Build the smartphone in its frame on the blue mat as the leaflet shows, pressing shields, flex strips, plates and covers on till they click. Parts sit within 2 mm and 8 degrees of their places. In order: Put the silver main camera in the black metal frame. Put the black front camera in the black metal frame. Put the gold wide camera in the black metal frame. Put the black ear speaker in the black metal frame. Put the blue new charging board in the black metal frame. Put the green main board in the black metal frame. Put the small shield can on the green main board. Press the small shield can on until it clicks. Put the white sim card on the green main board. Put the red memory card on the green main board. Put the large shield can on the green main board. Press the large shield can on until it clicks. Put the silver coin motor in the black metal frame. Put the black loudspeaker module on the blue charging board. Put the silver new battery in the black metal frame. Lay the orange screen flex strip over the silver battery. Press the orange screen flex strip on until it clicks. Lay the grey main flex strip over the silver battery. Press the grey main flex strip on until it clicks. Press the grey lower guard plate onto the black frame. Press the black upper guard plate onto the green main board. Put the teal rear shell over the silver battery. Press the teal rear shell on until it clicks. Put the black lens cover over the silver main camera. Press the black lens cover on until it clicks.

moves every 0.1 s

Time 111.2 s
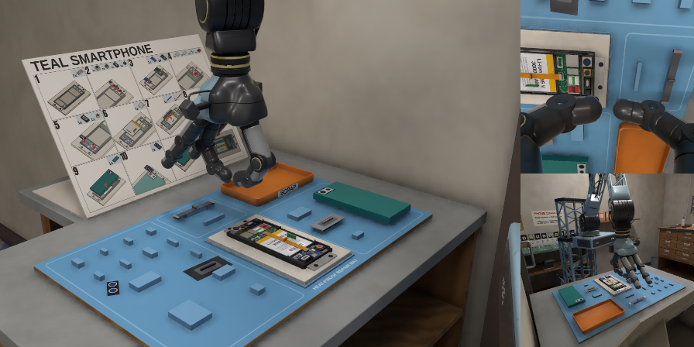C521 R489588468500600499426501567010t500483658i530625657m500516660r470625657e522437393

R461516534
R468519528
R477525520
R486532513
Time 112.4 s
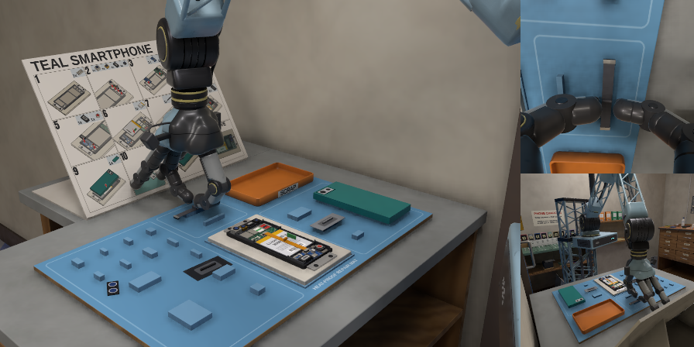C521 R473604482500600500426500567010t500483658i530625657m500516660r470625657e510455406

Rt500505500m500495500
Rm500495500
Rt500504500m500494500
Rt500500499m500497498r500499501
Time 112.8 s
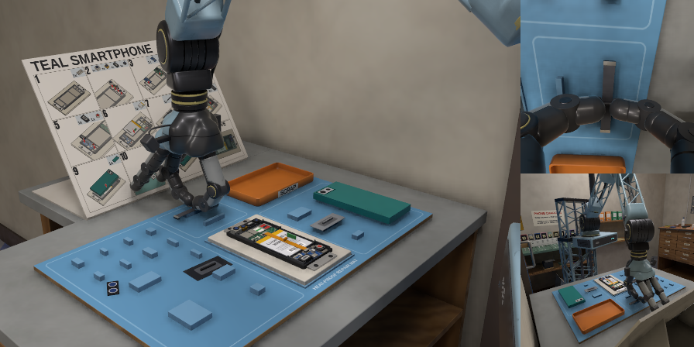C521 R473605481500600500426500567003t500486659i530625657m500512661r470625657e510456406

Rt500501498i500497503m500496497r500494505
Ri500495505r500493506
Ri500494505m500497498r500493506
Ri500495504r500493506
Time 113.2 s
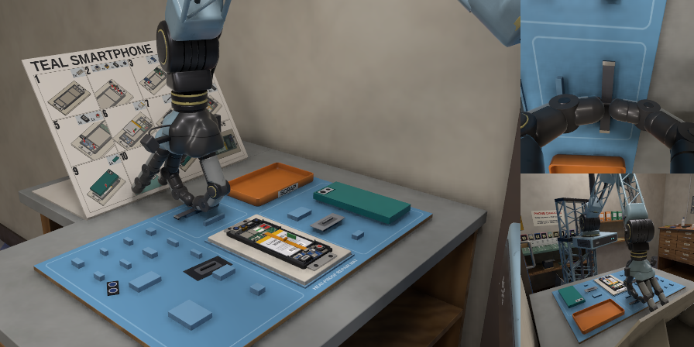C521 R473605481500600500426500567004t500485658i530621660m500512660r470620661e510456406

hold
Rr500498501
Ri500502498r500501499
hold
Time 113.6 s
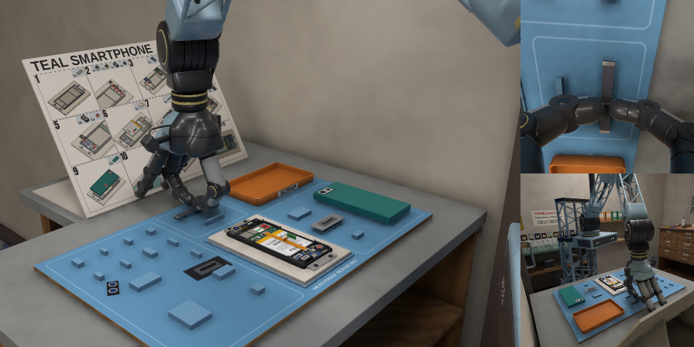C521 R473605481500600500426500567004t500485658i530614666m500512660r470612667e510456406

R500498500
R500495500
R502492499500502500500
R505490496500507500500
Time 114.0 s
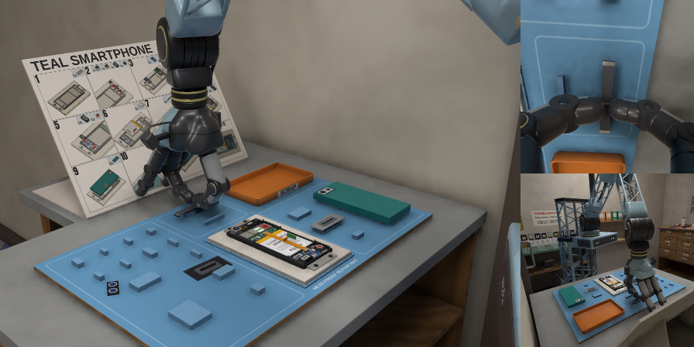C521 R474604481500600500427500568004t500485658i530611668m500512660r470613667e510455405

R510490489500517500500
R516491482500528500500
R524493475499535499500
R530494468499537499500
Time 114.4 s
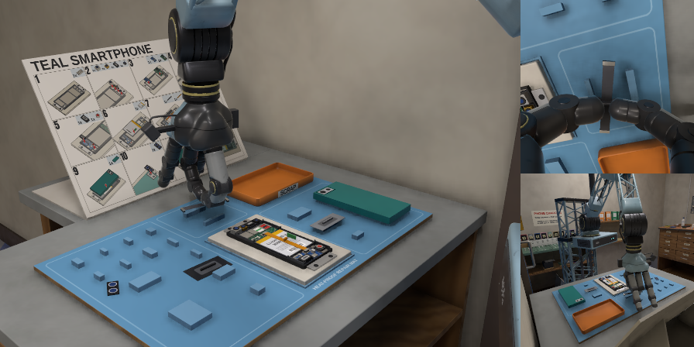C521 R479600476500600500450500587004t500485658i530611668m500512660r470613667e510449398

R534496463499538499500
R536497461499538499500
R536498462499537500500e504483473
R536500462499537500500
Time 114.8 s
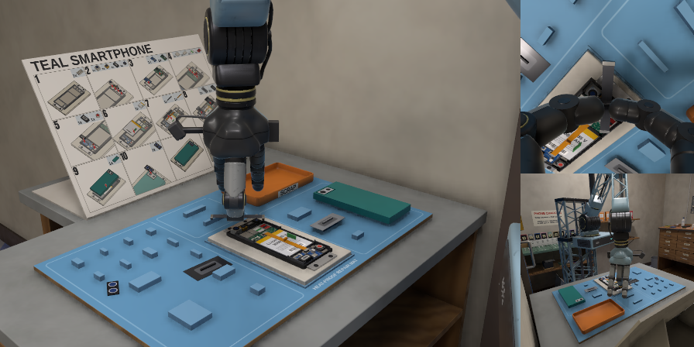C521 R495599458499600499510501599004t500485658i530611668m500512660r470613667e512440387

R533501464498537499500
R527503470498537499500
R519506479499532499500
R513508487500522499500
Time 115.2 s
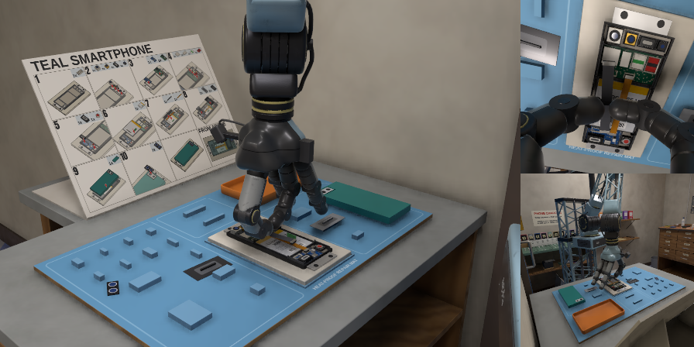C521 R506600446498600499559502581004t500485658i530611668m500512660r470613667e513436379

R507508493499512500500
hold
R501501500
hold
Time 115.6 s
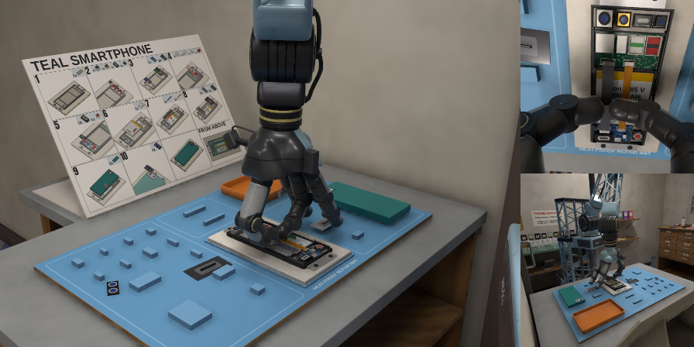C521 R508602444498600498568503573004t500485658i530611668m500512660r470613667e513437380

hold
R500501500
R500502499
hold
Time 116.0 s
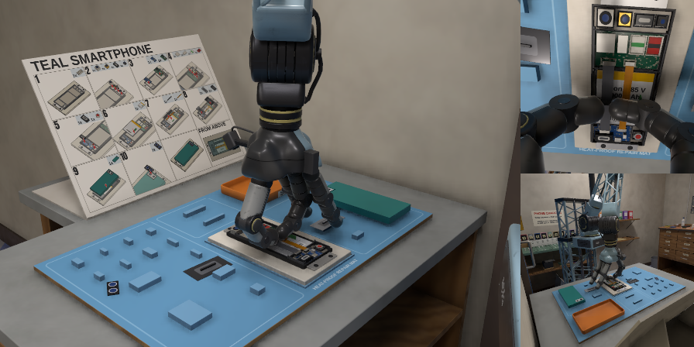C521 R508602444498600498567503574004t500485658i530611668m500512660r470613667e512437380

hold
R500500500501500500500
hold
hold
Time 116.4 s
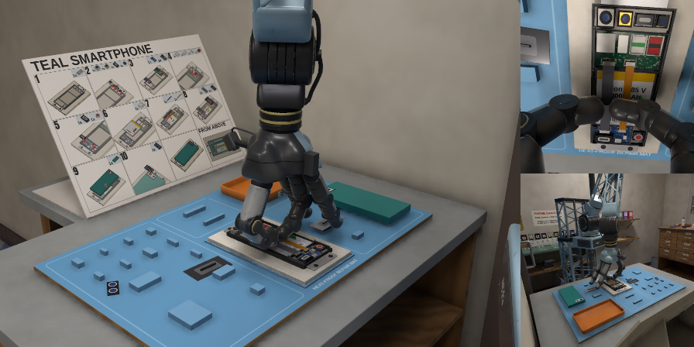C521 R508603444498600499567502574004t500485658i530611668m500512660r470613667e512437380

Rt500501499i500504497m500498499r500503498
Ri500502499m500499500r500501499
Rt500499500i500501500m500501500r500501500
R500498500r500499501
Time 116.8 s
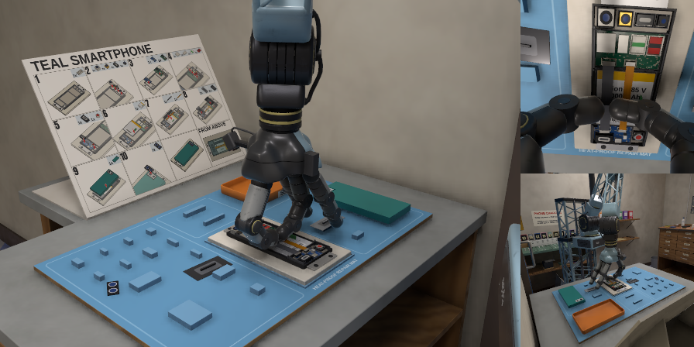C521 R508602444498600499567502574004t500485658i530612667m500512661r470614666e512437380

R500497500500499500500
R500497500500493500500t500497500i500505496m500503500r500504497
R501498500500486500500t500496500i500507494m500505500r500508493
R502499499500473500500i500510492
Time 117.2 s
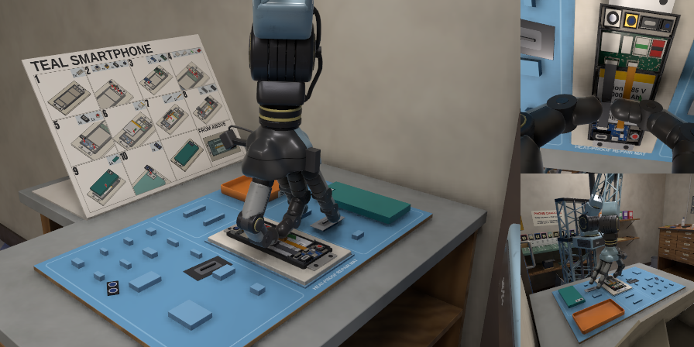C521 R508601444498600499560502580009t500482658i530613667m500515660r470617664e514436380

R502499497500461500500
R503498497501455500500i500509493r500509492
R503498497501454500500i500505496
R504498496501455500500i500505496
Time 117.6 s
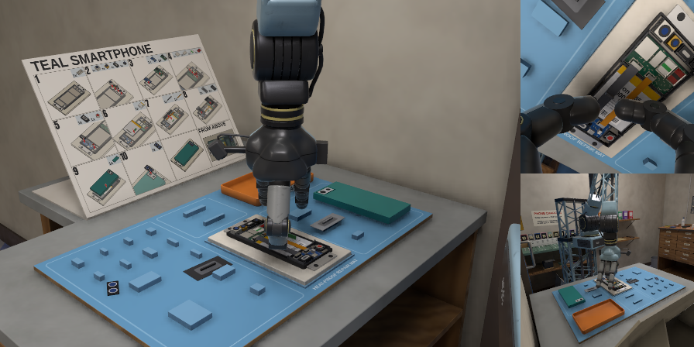C521 R509601442500600499502501600013t500481658i530622660m500517661r470620661e522433383

R504498497501455500500r500505496
R503498497500455500500r500505496
R502499497500457500500r500503497
R502500498500467500500
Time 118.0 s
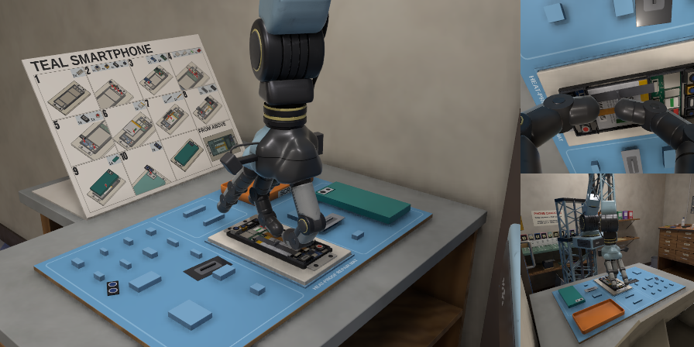C521 R511600441500600500440500580014t500480658i530624657m500517661r470624657e529431387

R502500499500479500500
R500501500500491500500r500503497
R499503500
R500503500500500500500
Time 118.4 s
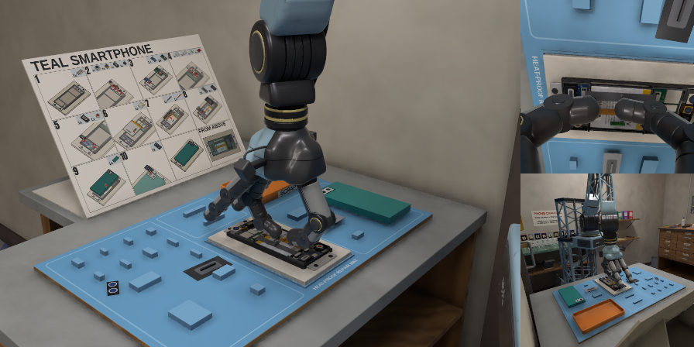C521 R511601441500600500426500567014t500480658i530625657m500517661r470622659e531431388

R500503500
R499505501
R498508502
R497511503
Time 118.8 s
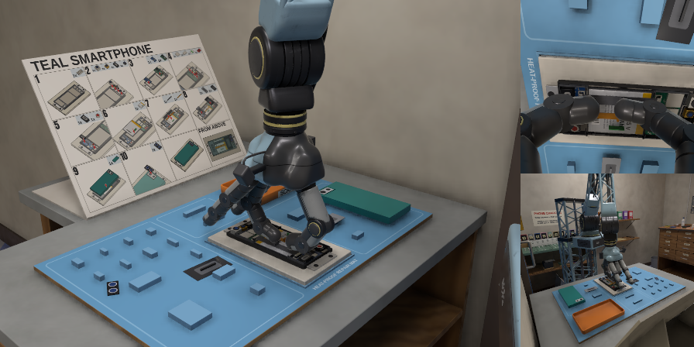C521 R510603441500600500425500567012t500480658i530625657m500516659r470622659e530432390

R497513503
R498512501m500504504
Rm500507506
Rr500502498
